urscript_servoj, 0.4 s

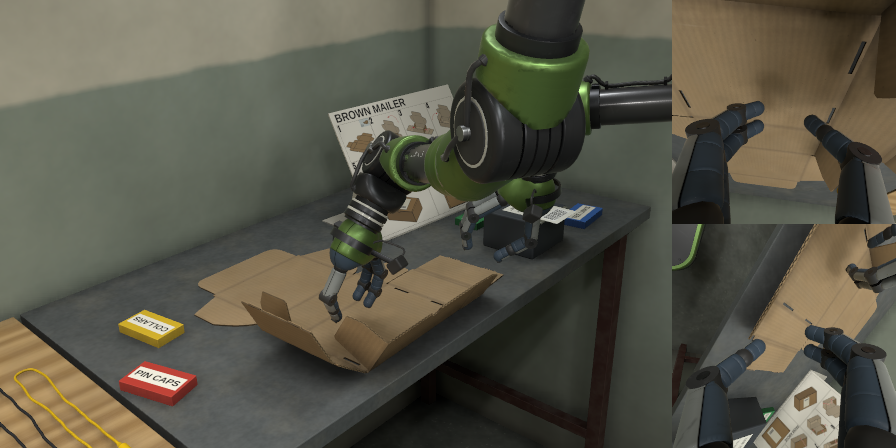R joints -15 -26 110 -11 -90 -17, 348 -166 106, 50 18 -85, 67 54 51, 42, tips 0 -29 144, 12 31 146, -12 29 146. L joints -36 11 64 -37 -86 -49, 484 20 49, 21 -9 -97, 11 99 -6, 44, tips 0 31 145, 12 -30 147, -12 -30 147. Torso joints 797. Base. Camera -101 785 575, 57 -73 -38, -80 -60 -5
servoj([-0.2653, -0.4467, 1.9147, -0.1944, -1.5682, -0.2968]) # right
rq_move(169) # right
set_thumb([0.000, -0.029, 0.144]) # right
set_index([0.012, 0.031, 0.146]) # right
set_middle([-0.012, 0.029, 0.146]) # right
servoj([-0.6256, 0.1904, 1.1136, -0.6450, -1.5002, -0.8575]) # left
rq_move(166) # left
set_thumb([0.000, 0.031, 0.145]) # left
set_index([0.012, -0.030, 0.147]) # left
set_middle([-0.012, -0.030, 0.147]) # left
set_torso([0.797])
set_base([0.000, 0.000, 0.0000])

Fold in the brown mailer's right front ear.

servoj([-0.1715, -0.5597, 1.8287, 0.0464, -1.1960, 0.0861]) # right
rq_move(167) # right
set_thumb([0.000, -0.031, 0.145]) # right
set_index([0.012, 0.029, 0.147]) # right
set_middle([-0.012, 0.030, 0.147]) # right
servoj([-0.6248, 0.1901, 1.1124, -0.6430, -1.4977, -0.8575]) # left
set_thumb([0.000, 0.031, 0.146]) # left
set_index([0.012, -0.029, 0.147]) # left
set_base([0.000, 0.000, -0.0002])
